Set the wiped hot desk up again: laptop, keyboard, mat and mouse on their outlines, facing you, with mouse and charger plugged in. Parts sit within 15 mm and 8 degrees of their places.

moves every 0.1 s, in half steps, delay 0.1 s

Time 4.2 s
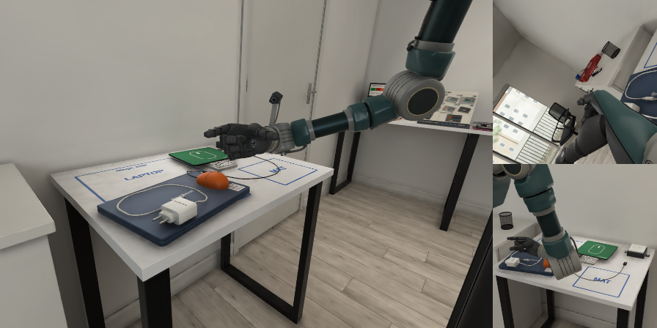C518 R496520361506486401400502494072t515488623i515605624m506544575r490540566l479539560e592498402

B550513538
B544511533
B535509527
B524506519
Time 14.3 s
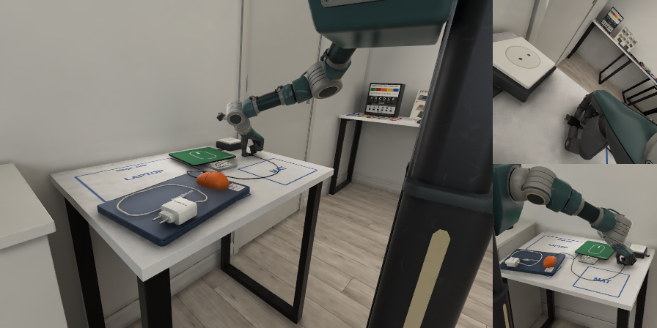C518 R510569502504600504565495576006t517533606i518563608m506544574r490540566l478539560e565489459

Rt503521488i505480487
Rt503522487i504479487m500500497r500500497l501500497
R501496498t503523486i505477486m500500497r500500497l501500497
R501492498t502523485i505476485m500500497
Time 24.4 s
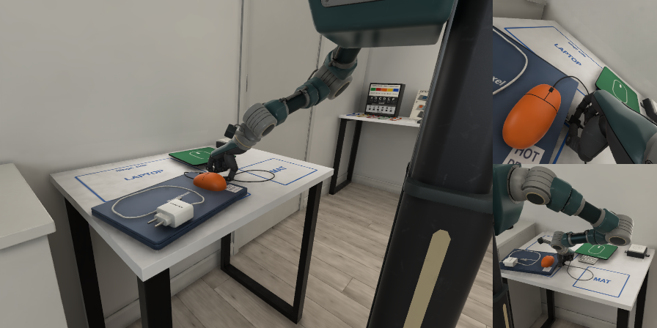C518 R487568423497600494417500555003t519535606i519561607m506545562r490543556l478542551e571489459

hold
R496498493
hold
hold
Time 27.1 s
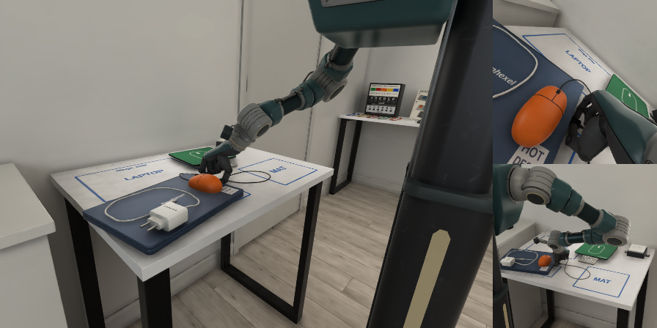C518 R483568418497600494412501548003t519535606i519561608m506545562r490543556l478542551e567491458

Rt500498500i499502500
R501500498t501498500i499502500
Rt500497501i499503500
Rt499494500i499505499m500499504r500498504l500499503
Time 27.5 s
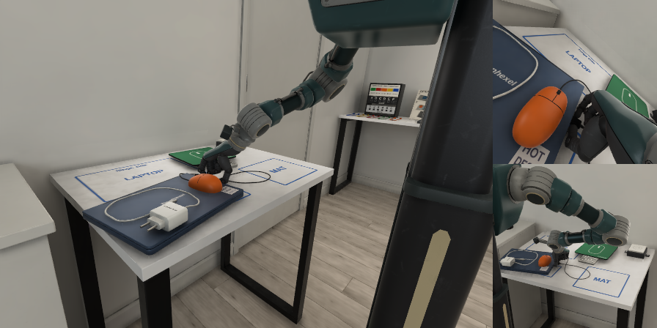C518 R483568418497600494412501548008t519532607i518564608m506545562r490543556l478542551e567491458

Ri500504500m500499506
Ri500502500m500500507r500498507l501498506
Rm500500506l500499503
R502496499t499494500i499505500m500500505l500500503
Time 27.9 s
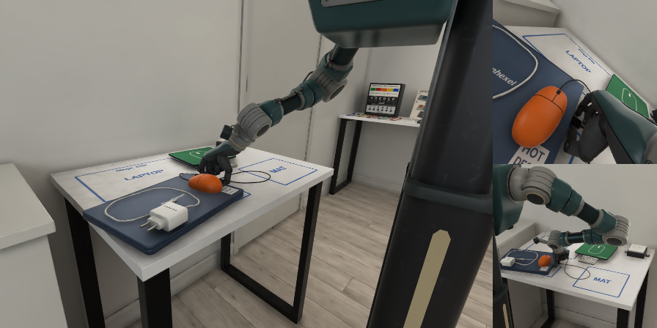C518 R483568418497600494412501548014t518527606i517568608m506544570r490541563l478540556e567491458

R502490501t497489501i498510500m500500504r500500502l500500502
R502472501t497485507i498515507r500500502
R503448503t498485514i498516516r500500502e505472518
R510432495504490501500t500484515i500514515l501500501e508462523
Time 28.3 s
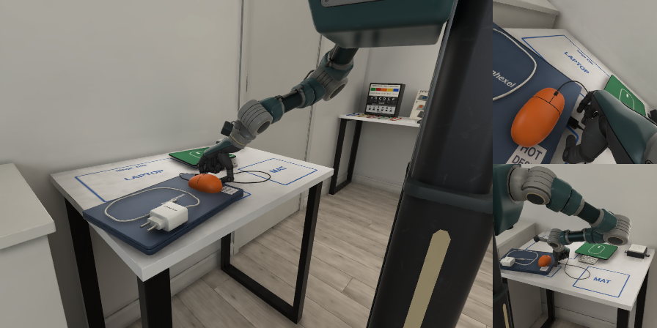C518 R483563418497600494412501548037t515512614i515584617m506544574r490541565l478540558e568489460

R520434481508476502500t502482510i500516508r500500501
R530448463512462503500t502484504i501512502l500499501
R533460453513454504500t501489500i500512499l500499501
R536470450513450504500t498493499
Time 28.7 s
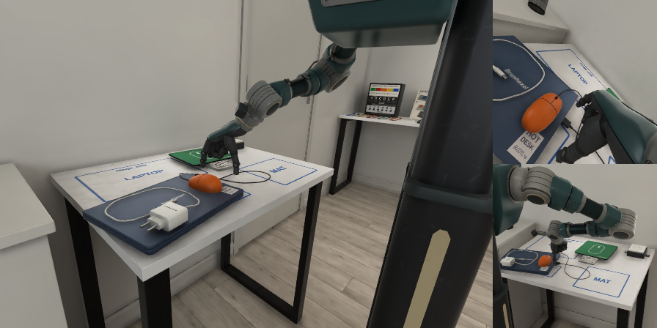C518 R487552414496600499405497531065t517492624i515601625m506544574r490540566l479539559e570484463

R536474450513450504500
R532478447515450505500t499498499
R528482441515450505500e494488507
R519488435515450505500
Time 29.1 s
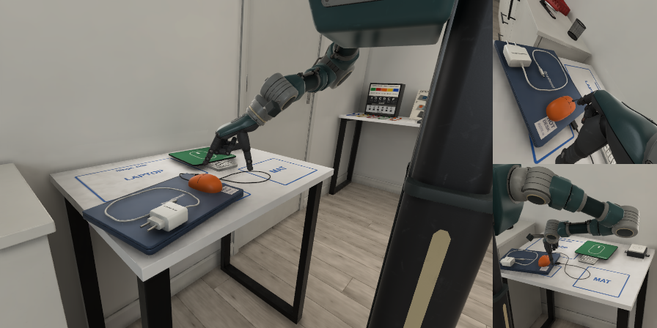C518 R493547404492599507400492496072t515488623i515606624m506544574r490540566l479539560e573480464

R509496426513450504500
R500504416513448504500
R491510410515448505500
R486514406515450505500e415528477
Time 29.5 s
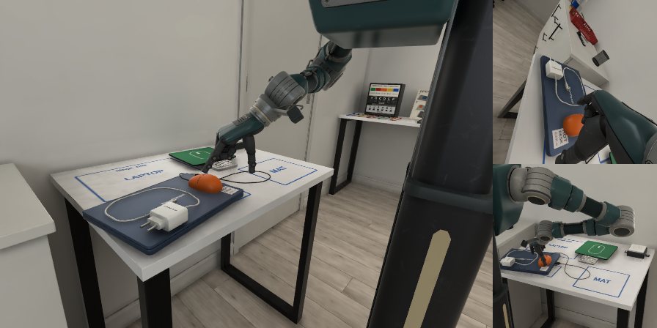C518 R494547390485598513409492460072t515488623i515606624m506544574r490540566l479539560e566482463

R486516404516450503500e406524472
R486516406513450504500e403518467
R485514408513452504500
R486512419512458503500
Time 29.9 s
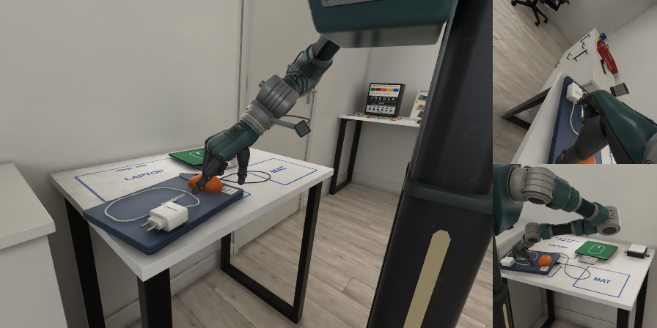C518 R491550371477596517428495431072t515488623i515606624m506544574r490540566l479539560e547488458

R491510433512464503500
R494508450508472502500
R496506465506482502500
R495502480502490501500
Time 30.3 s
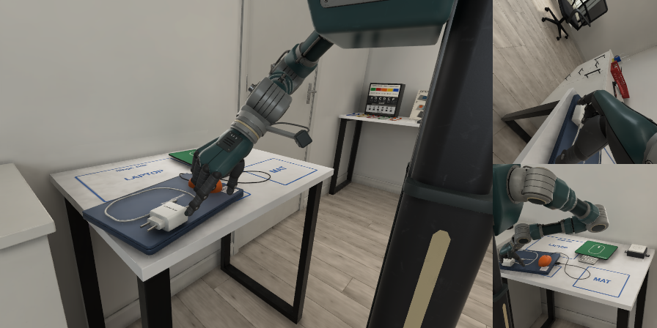C518 R488552358471594518447500415072t515488623i515606624m506544574r490540566l479539560e531490450

R499502489
R501500496
hold
hold
hold
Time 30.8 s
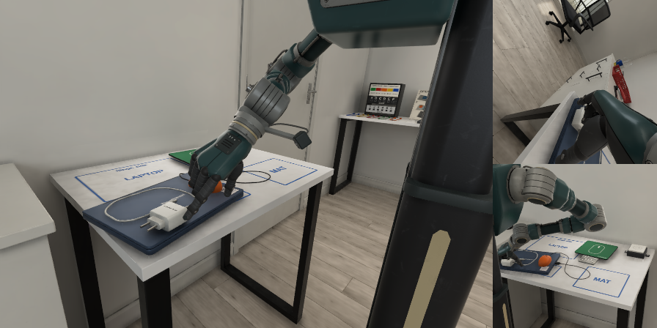C518 R488552357471594517448500414072t515488623i515606624m506544574r490540566l479539560e530490449

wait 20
R498520501
R493538502
R490550505e506510495
R486548506
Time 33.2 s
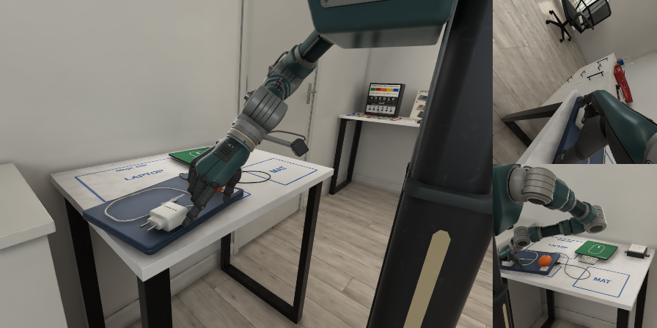C518 R487557358471594517448500414072t515488623i515606624m506544574r490540566l479539560e531491449

R481538509
R478526510
R473512515
R468504524500502500500
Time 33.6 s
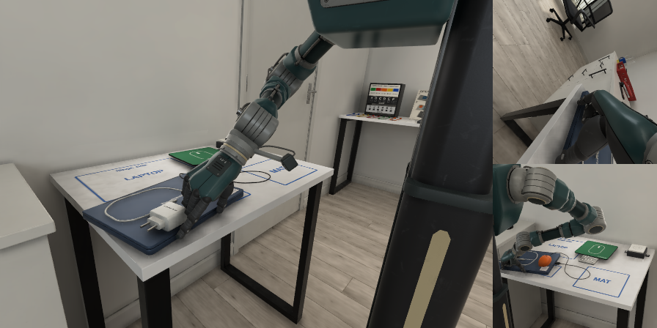C518 R483564360471594517449500414073t517487623i516606624m506544574r490540566l479539560e531492448

R456502537502504501500
R441504551501506502500t494501500
R434504560501508502500e491466518
R436504562502510501500t491500500i496498501
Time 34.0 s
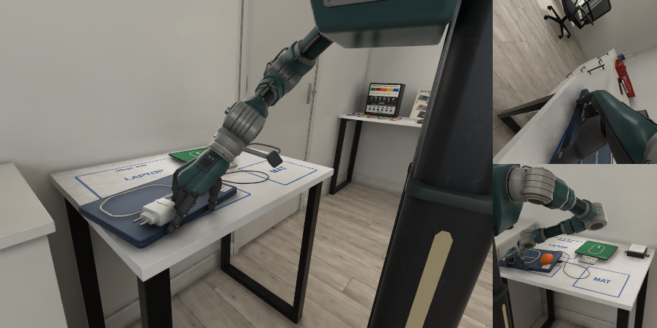C518 R475564367472594517446499416073t520488623i519608623m506544574r490540566l479539560e529487451

R436502560502510501500
R436502560504510501500t492499499i495495501
R438502561504510501500t493499498i495494502
R438502561504510501500t494498498i494493502
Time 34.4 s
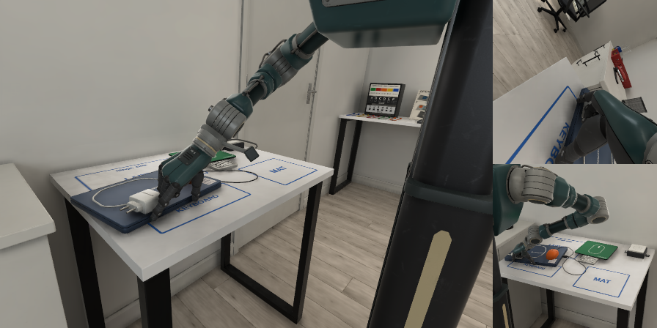C518 R464564378473594519442499418073t515489623i519610622m506544574r490540566l479539560e527481453

R438502561502512501500t493498498i494492502
R439500559502512501500t496498499i494491503e480472503
R438502561504512501500t496498499i493490503
R438502561504512499500t496499499i493490503
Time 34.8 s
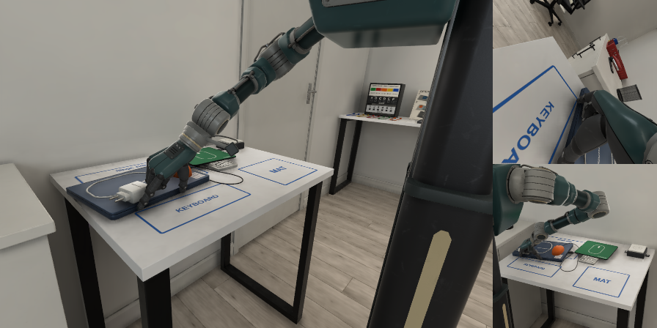C518 R453564388473594520438499421074t511487622i517608623m506544574r490540566l479539560e523476454

R441500558502512499500i493490502r499499500
R443500558504512499500
R454502549t497502500i494491502
R463502539504508501500i494491502
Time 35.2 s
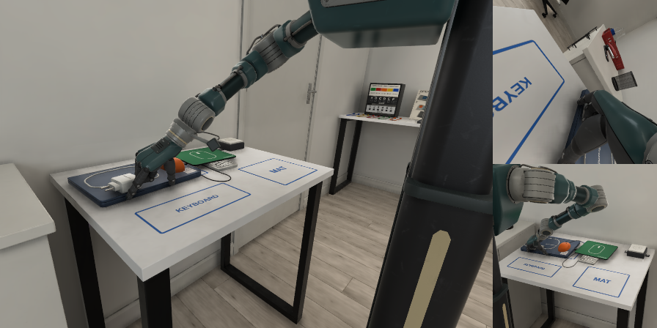C518 R443564398474594521435499424074t512486621i515606623m506544574r490540566l478539560e519471453

R473502529502506501500t499503501
R478500525t500503501r500501501
R489498516
R501492504t499504501i496493501
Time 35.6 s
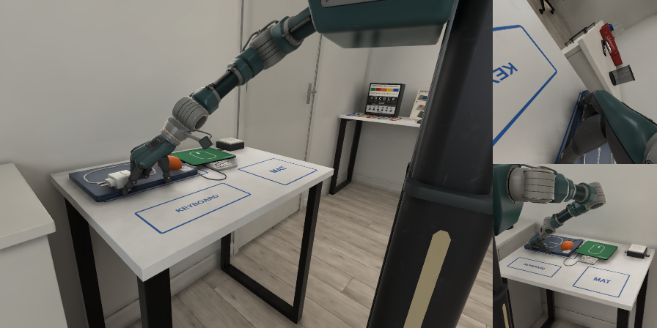C518 R440564401475594521434499425073t513486622i514604624m506544574r490540566l478539560e517469452

R512472493t500504501
R521448485t499502501
R520424483t500499501i500501500r500500499e506452521
R515416486t500498500i503506499
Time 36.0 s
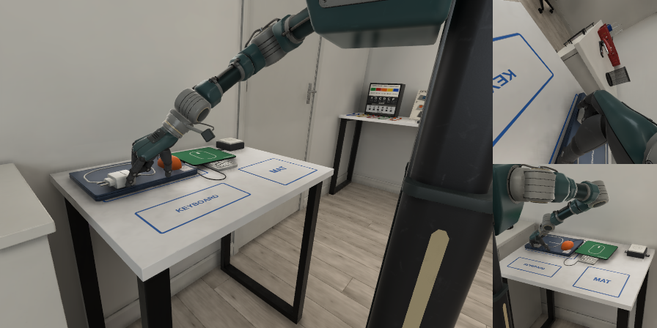C518 R443555400475594522433500426067t512489623i511598625m506544574r490540567l478539560e520465456

R507428492t503498500i504507499
R506454493
R503478497
hold
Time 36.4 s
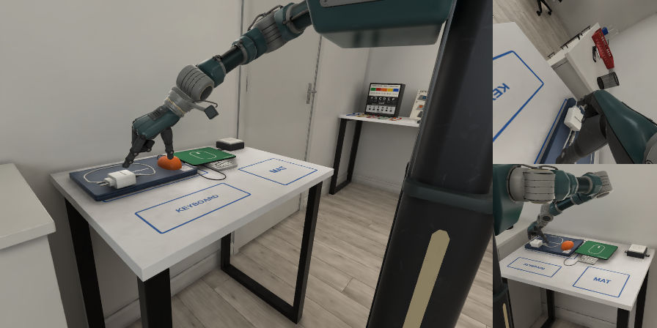C518 R444544399475594522433500426072t515487623i515604624m506544574r490540566l478539560e520457458

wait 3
Ri500502499
Rt518511503i502507498m500500505r500500501
Rt546537498i505517492m498510532r500500517l500500504
Rt558567480i508532481m497553551r497527548l497508530
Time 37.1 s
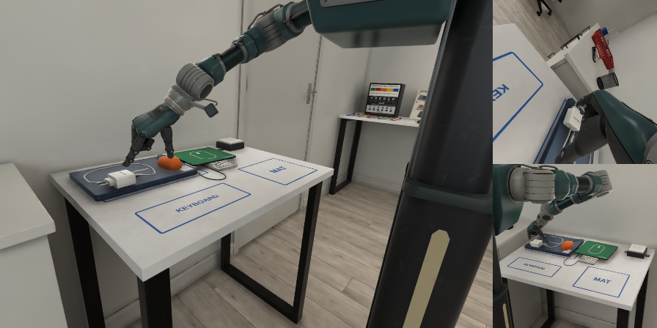C518 R444544399475594522433500426067t526493625i516606623m506543578r490540567l478539560e519456458

Rt538586460i509532477m498597528r493578546l487543544
Rt498580455i507525478m500597493r493597515l480577523
Rt480551470i504511489r496576484l482570498
Ri502505494m501516488r499533480l492540483
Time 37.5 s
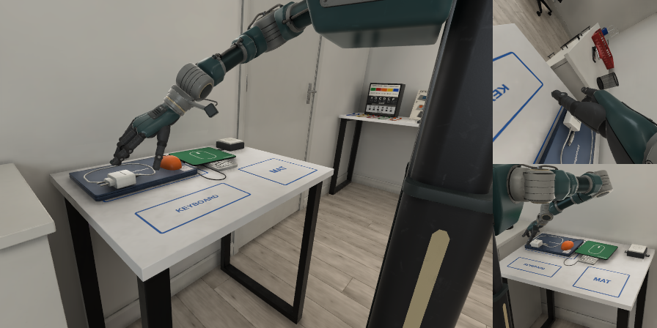C518 R444544399475594522433500426041t577579589i525638604m503633618r483610619l465579606e519456458

Rt491508496i501503496m501505495r500511489l501510493
Rt494503498i500501498r500501498l502506494
R505498506499506502500i500503497r500503496
R508498517497512503500t499501500
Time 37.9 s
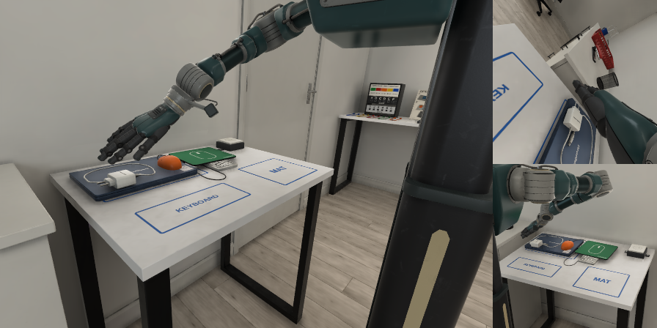C518 R443544399475594523433500426029t558603575i526641601m505654602r483641602l460620588e520457458

R515500534494524507500t499501500
R519500547493532510500t498501500i500501499
R526500560490540512500t500500499i500501499
R528498569490546514500t501500500i500501498
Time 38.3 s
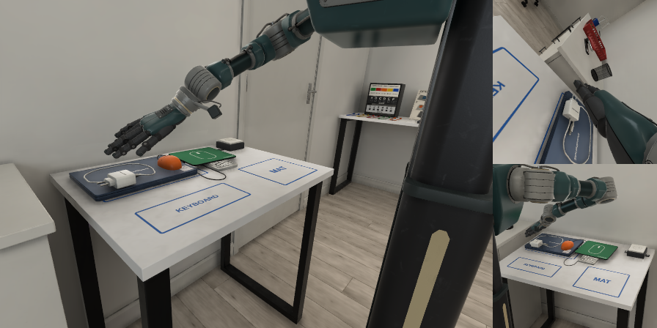C518 R447544407474594523421493439029t556604574i526643598m505654602r483642602l460622586e534466463

R530500574489550516500t501500500e593548517
R532502576489552516500t499500500e589544510
R530508576487550515500i500500499e582540503
R530514574487550515500i500500499
